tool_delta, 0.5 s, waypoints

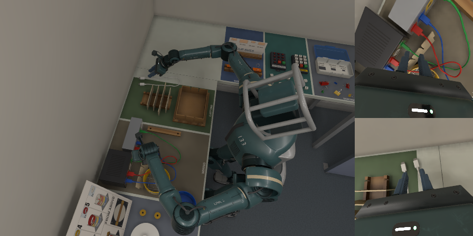R -118 1152 978, -67 74 3, 4 0 100, 31. L -127 1114 419, -24 95 21, 95 18 25, 24. Base. Camera 1221, 3 87 50, 100 -4 0

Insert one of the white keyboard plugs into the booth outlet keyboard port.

R500500500 L453487509466514541500 B500500500
